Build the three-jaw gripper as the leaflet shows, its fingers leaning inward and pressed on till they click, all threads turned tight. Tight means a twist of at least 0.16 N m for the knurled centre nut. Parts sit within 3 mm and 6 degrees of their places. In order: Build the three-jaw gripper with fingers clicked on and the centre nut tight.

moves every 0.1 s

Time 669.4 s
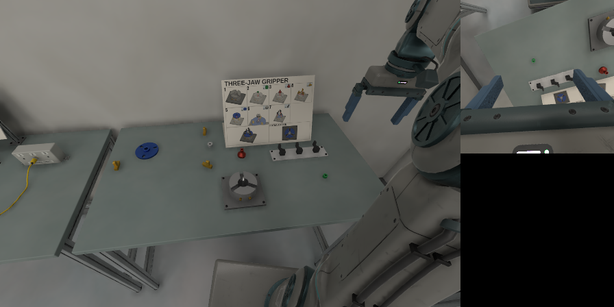C547 R590579353500600500401500511110e549521275

hold
B498500504
B494500516
B489500533
B484499550
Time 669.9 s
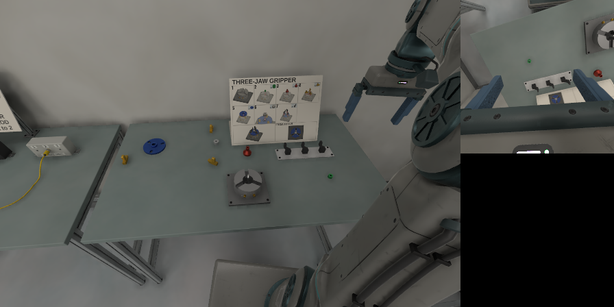C547 R590579353500600500401500511110e550521275

R498500500 B479499562
B475498570
B474498574
B474498575
B475498570
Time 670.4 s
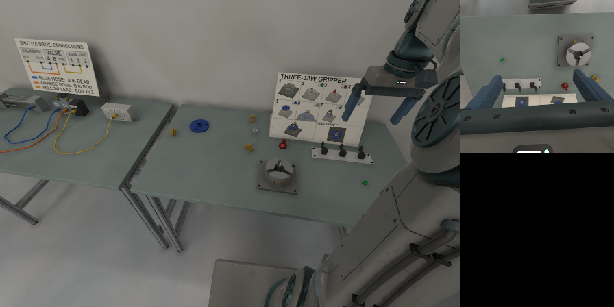C547 R590579353500600500401500511110e550521275

B477499563
B481499552
B487499538
R501500501 B493500522
B501500507
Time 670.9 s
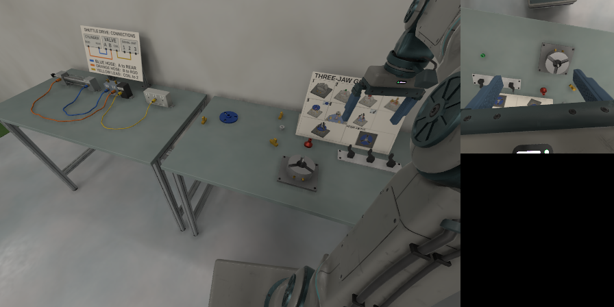C547 R590579354500600500401500511110e550521275

R502500500 B512500502
B527500505
B542500510
B554500514
B560501515
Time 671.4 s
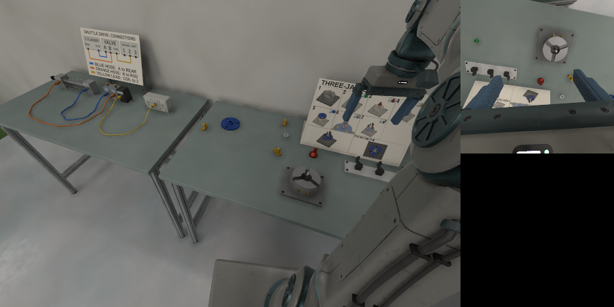C547 R590579353500600500401500511110e549521271

B562501516
B559501515
B552501512
B540500509
B526500505
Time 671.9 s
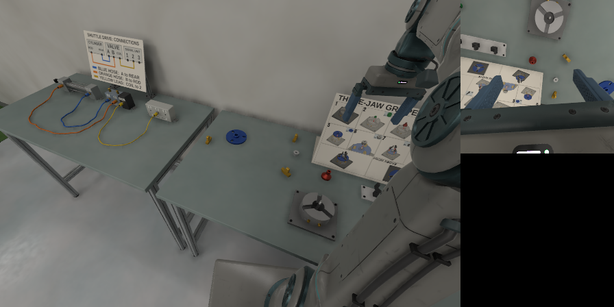C547 R590579353500600500401500511110e549521273

hold
hold
hold
hold
hold
